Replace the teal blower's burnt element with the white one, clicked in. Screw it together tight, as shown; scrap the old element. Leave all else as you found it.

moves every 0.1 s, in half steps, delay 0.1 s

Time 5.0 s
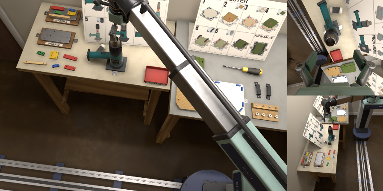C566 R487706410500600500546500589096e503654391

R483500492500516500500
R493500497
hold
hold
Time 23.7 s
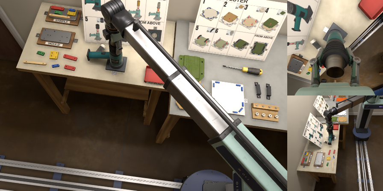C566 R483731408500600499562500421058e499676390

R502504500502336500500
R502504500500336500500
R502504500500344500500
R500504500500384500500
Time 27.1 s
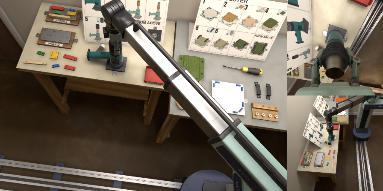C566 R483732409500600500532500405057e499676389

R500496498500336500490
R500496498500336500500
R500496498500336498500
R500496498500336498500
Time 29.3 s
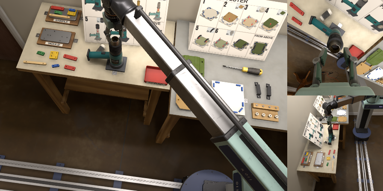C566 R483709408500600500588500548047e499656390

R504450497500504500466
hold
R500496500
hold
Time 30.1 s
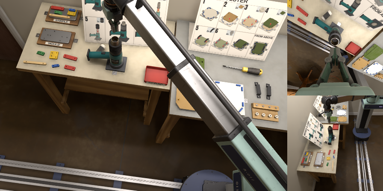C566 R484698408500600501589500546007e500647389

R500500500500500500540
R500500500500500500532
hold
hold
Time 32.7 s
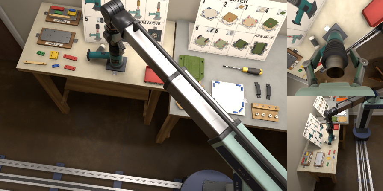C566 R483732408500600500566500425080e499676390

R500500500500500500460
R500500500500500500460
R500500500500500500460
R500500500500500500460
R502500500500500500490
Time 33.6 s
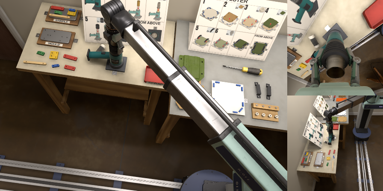C566 R483732409500600500572500430058e499676390

R500494498500340500500
R500494498502332502500
R500496500502348502500
R500496500500390500500
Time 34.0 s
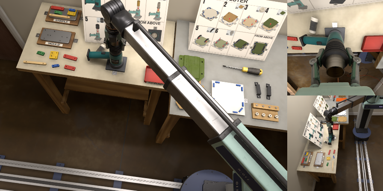C566 R483731408500600500600500501058e499676389

R500498500500438500500
R500498500500472500500
hold
hold
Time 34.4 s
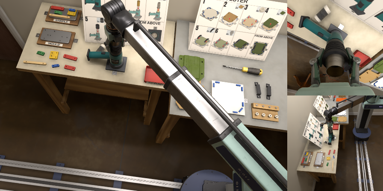C566 R483731409500600501589500546058e500676389

R500484500
R500464500
R500432500
R500396500
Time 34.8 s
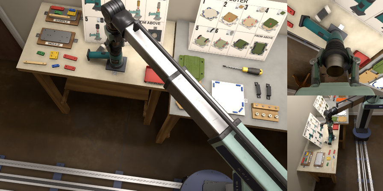C566 R483731409500600500588500547057e500675389

R500364498
R502380498
R500386500
R503378495500506500500
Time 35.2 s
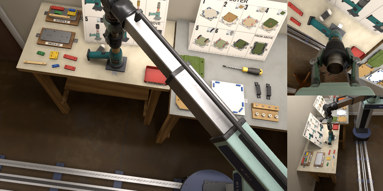C566 R483714409499600501588500548057e500660389

R512376488500522500500
R523382476500542500500
R540408460500564500500
R556446443498580498500
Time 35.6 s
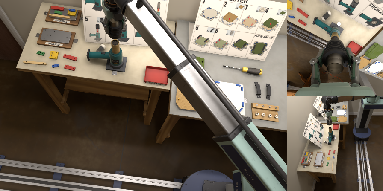C566 R484695407499600501592500540057e501643388

R562494438498588498500
R563530438498592498500
R558556443500594500500
R551572450500596500500
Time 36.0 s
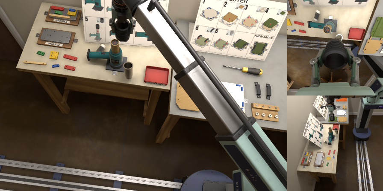C566 R493690398500600500600500495057e509639380

R544584459500596500500
R537590466500594498500
R532596473500594498500
R527598480500594500500
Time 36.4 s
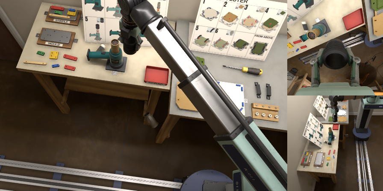C566 R501702391500600500584500446057e517650372

R522602487500596500500
R517602491500596500500
R512604496500596500500
R508604501500596500500
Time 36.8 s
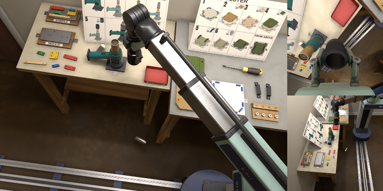C566 R505718388501600500546500411057e520665369

R505606505500594500500
R500608510500592500500
R496616515500580498500
R492618517500564500500
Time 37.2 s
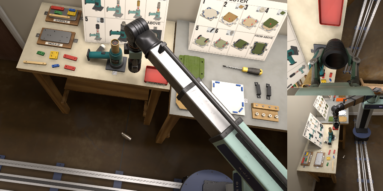C566 R506735389501600499496499400057e521679370

R494600515500542500500
R496576511
R497544505
hold
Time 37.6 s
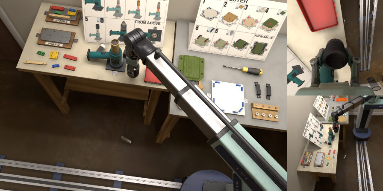C566 R505752391501600499467499406057e520694372

hold
hold
hold
hold
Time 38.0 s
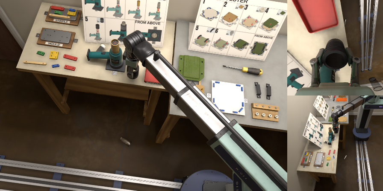C566 R505754391501600499466499406057e520696372

hold
hold
hold
hold
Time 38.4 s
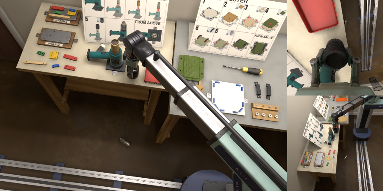C566 R505754391501600499466499406057e520696372

hold
hold
R502516500
R502530500502500500500
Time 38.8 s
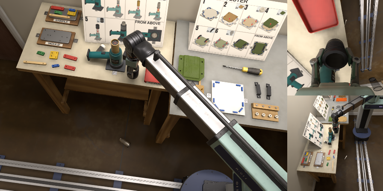C566 R505754391501600499466499406057e520696372

R502538500
R502534500
hold
R500512500
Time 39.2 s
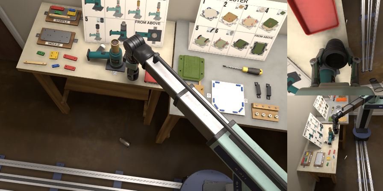C566 R505760391501600500466500406057e520701372

hold
hold
R500502500500500500513
hold
hold
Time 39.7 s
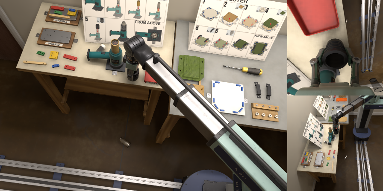C566 R505760391501600500466500406057e520702372

hold
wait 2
R500492500
R500476500
R500456500503516504500
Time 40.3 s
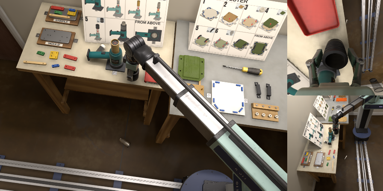C566 R505761391501600500466500406070e520702372

R498436502507542509500
R496428503513574516500
R495430505516598524500
R495440505513612532500
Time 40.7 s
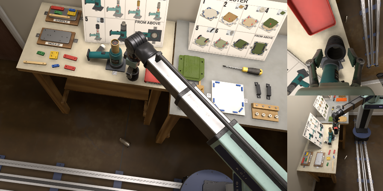C566 R505752391497600503450502413070e522694370

R495446505512620539500
R493448507507622544500
R491450507501620548500
R489450510496618553500
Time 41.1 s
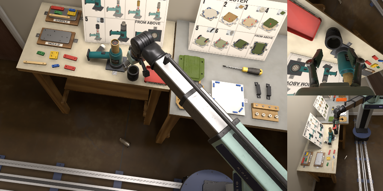C566 R504743392485597516409492459070e528688364

R487450510491616558500
R488450512487614563500
R484452513482612565500
R482454515476608570500
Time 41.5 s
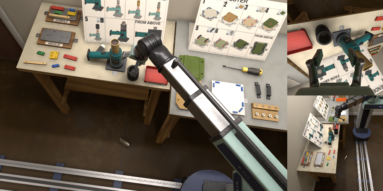C566 R502734394468590529413460529070e536683357

R478456517471604573500
R475458522467600576500
R471462525461596579500
R468470527458592581500
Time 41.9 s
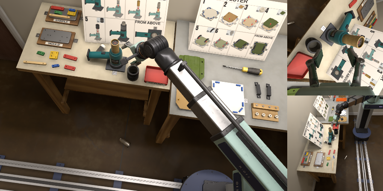C566 R499728396455581537456444570070e539683355

R466476529452588584500
R462486532448582585500
R459494535442578586500
R453506535447566577500
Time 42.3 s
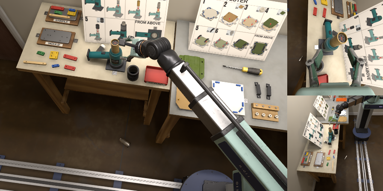C566 R493723401442568544520459589070e541685356

R449518538457548561500
R449528536472530541500
R456532533
R467524523
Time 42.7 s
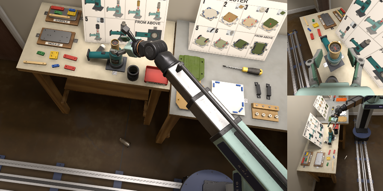C566 R486725407433557548555496583070e539692360

R482514513
hold
hold
hold
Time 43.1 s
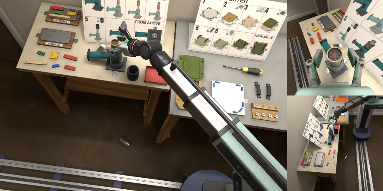C566 R481728410432555548558500582070e535696363

R500508500500500500488
R500514500
R498514500
hold
hold
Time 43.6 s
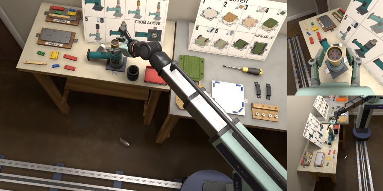C566 R481730410432555548558500582058e535697363

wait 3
R502500500500500500460
R502500500500500500460
R500500500500500500460
R500500500
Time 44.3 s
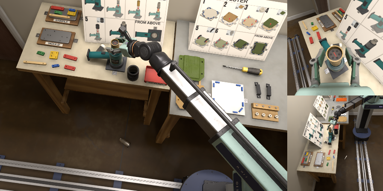C566 R481730410432555548558500582058e535697363

R500500500500500500460
R500500500500500500490
R500492500500500500490
R500478500500500500490
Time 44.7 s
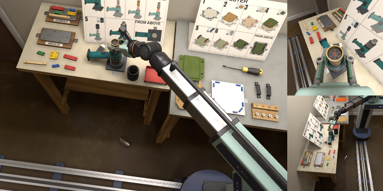C566 R481730410432555548558500582035e535697363

R500458500
R500438500
R500424500
R500416500
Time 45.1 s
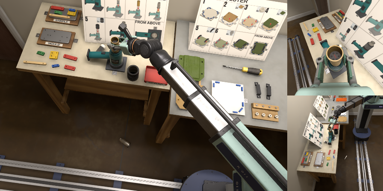C566 R481725410432556548558500582035e535693363

R500414500
R500416500
R511422504
R530430510
